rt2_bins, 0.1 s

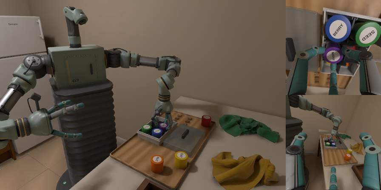R 472 -123 1066, -14 99 -7, 96 11 -27, 142, tips 0 -82 147, 71 41 147, -71 41 147. L 439 316 865, 0 1 -100, -46 -89 -1, 48, tips 0 32 146, 28 -16 146, -27 -15 146. Base. Camera 1115 -216 1384, -80 48 -37, 52 86 -1

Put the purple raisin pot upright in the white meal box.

0 128 128 128 128 128 128 0 128 128 128 128 128 128 128 128 128 128 128 128 128 128 128 196 128 132 129 133 126 130 122 125 130 128 128 128
